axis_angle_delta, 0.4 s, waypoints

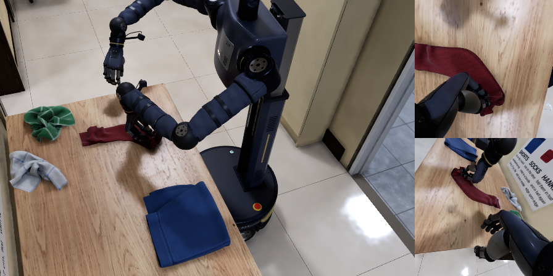R 501 -236 893, 0 0 -100, 43 90 0, 44, tips 15 17 124, 21 76 126, 4 76 125, -12 77 122, -27 79 109. L 438 74 837, -55 53 -64, -46 44 77, 0, tips 15 -37 125, 20 -51 126, 2 -47 125, -12 -47 122, -27 -49 109. Base. Camera 628 1166 2046, -25 -62 -74, -95 31 6

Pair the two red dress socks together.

right position: 0.0 0.0 0.0; rotation: -0.03 0.28 -0.96 0.1; gripper: 4.4; thumb: 0.0 0.0 0.0; index: 0.0 0.0 0.0; middle: 0.0 0.0 0.0; ring: 0.0 -0.1 0.0; little: 0.0 0.0 0.0
left position: 0.8 -0.8 -0.5; rotation: -0.41 -0.91 -0.10 0.2; thumb: 0.4 -3.7 -1.8; index: -0.1 2.1 -0.9; middle: 0.2 0.8 -0.5; ring: 0.0 0.0 0.0; little: 0.0 0.0 0.0
base: 0.0 0.0 0.1
